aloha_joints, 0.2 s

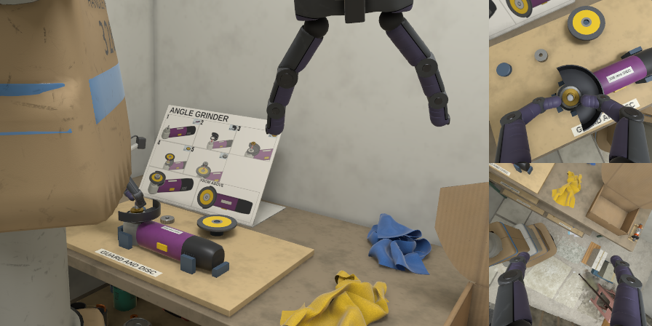R joints 114 42 -74 143 -84 17 -135, 306 -178 1235, 27 24 -93, 87 -48 13, 126, tips 0 -74 146, 0 74 147. L joints -41 32 41 103 -53 -31 145, 207 563 896, 44 11 -89, 24 -97 0, 27, tips 0 23 130, 0 -21 130. Torso joints 667. Base. Camera 53 -583 1316, 33 91 -27, 94 -33 4
[-0.707, 0.558, 0.718, 1.793, -0.926, -0.544, 2.539, 0.21, 0.000, 0.023, 0.130, 0.000, -0.021, 0.130, 1.987, 0.727, -1.298, 2.496, -1.461, 0.292, -2.357, 1.00, 0.000, -0.074, 0.146, 0.000, 0.074, 0.147, 0.667, 0.000, 0.000, 0.000]

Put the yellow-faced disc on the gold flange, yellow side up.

[-0.730, 0.582, 0.762, 1.852, -0.994, -0.548, 2.623, 0.22, 0.000, 0.023, 0.130, 0.000, -0.021, 0.130, 1.986, 0.726, -1.299, 2.495, -1.461, 0.292, -2.358, 1.00, 0.000, -0.074, 0.146, 0.000, 0.074, 0.147, 0.667, 0.000, 0.000, 0.000]
